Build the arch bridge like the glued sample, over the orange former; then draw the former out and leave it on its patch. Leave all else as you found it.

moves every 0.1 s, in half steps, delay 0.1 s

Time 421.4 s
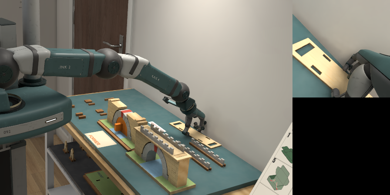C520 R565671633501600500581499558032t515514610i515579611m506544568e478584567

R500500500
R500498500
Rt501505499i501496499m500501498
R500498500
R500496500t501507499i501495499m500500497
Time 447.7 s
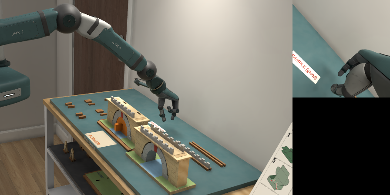C520 R540654628506599490586500551013t515527624i515567625m507543574e444554589

R500500500 B566500500
B563500499
B558500499
B553500499
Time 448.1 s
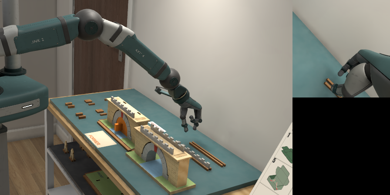C520 R560654607506599490586500551013t515527624i515567625m507543574e464554568

B545500500
B536500500
B525500500
B514500500
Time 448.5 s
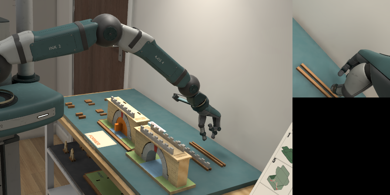C520 R574654593506599490586500550013t515527624i515567625m507543574e478554554

hold
hold
hold
hold
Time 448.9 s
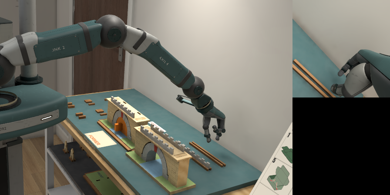C520 R577654590506599490586500550013t515527624i515567625m507543574e481554551

hold
hold
hold
R474496488
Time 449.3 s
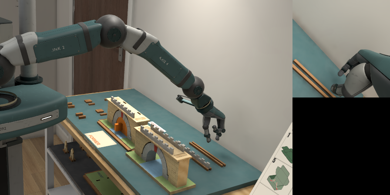C520 R577654590506599490586500550013t515527624i515567625m507543574e481554551

R447492479
R432486474
R430490472
R445502477498498500500
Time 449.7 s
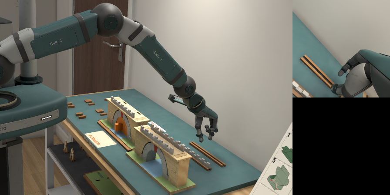C520 R567652587507599490586499550013t515527624i515567625m507543574e477544550

R463514484
R482512493
R495504497
hold
